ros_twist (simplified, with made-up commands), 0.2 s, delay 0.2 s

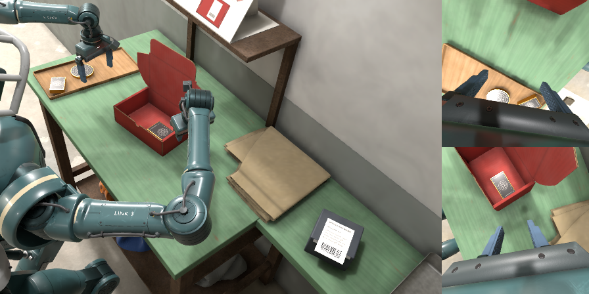R 496 -209 951, 23 34 -91, 94 -31 12, 50. L 512 256 894, 0 0 -100, -99 -13 0, 110. Base. Camera -112 -774 1780, 56 41 -72, 67 -73 11

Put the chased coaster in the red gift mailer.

right_twist: {linear: {x: 0.000, y: 0.000, z: 0.000}, angular: {x: 0.00, y: 0.00, z: 0.00}}
right_gripper: {position: 0.050}
left_twist: {linear: {x: 0.032, y: 0.219, z: -0.056}, angular: {x: -0.03, y: 0.00, z: 0.15}}
left_gripper: {position: 0.110}
cmd_vel: {linear: {x: 0.000, y: 0.000}, angular: {z: 0.00}}
